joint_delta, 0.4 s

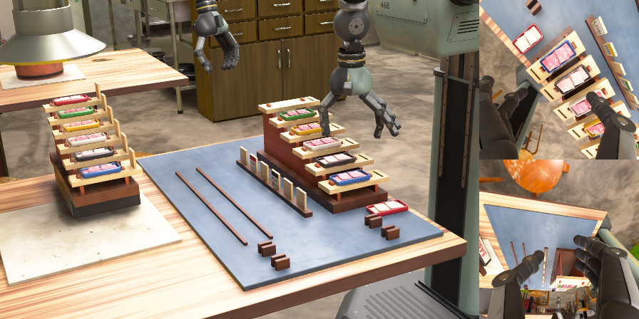R joints 129 71 -128 106 -80 25 -69, 450 -387 232, -6 25 -97, -97 -23 0, 47, tips 0 -33 145, 23 31 147, 0 32 147, -23 32 146. L joints 115 26 -118 139 -63 3 -23, 338 111 162, 0 0 -100, 75 -66 0, 95, tips 0 54 145, 23 -98 132, 0 -59 146, -23 -99 132. Torso joints 692. Base. Camera 1080 1266 616, -36 -87 -35, -92 40 -5

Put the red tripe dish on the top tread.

R498500499500502498500501t500499500i500500500m500499500r500500500 L442672420528478389499499t500500500i500495497m500501499r500496496 T502 B500500500
